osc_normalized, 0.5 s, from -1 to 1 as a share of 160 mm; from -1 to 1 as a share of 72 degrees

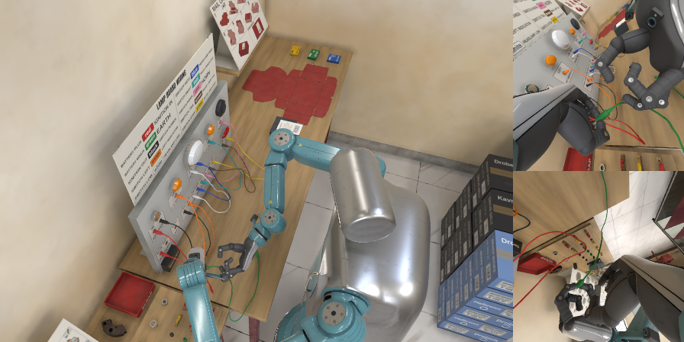R 437 112 247, 87 50 0, -35 62 -70, 13, tips 17 27 106, 17 67 108, 6 44 74. L 487 134 204, 0 0 -100, -50 87 0, 0, tips 18 -35 106, 19 -56 106, 7 -45 63. Base. Camera 157 573 1329, 20 -61 -77, -95 -32 0

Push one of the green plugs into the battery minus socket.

[0.225, 0.116, -0.190, 0.026, -0.046, 0.037, 0.73, 0.000, 0.000, 0.000, 0.000, 0.000, 0.000, 0.000, 0.000, 0.000, 0.000, 0.000, 0.000, 0.000, 0.000, 0.000, 1.00, 0.000, 0.000, 0.000, 0.000, 0.000, 0.000, 0.000, 0.000, 0.000, 0.000, 0.000, 0.000]
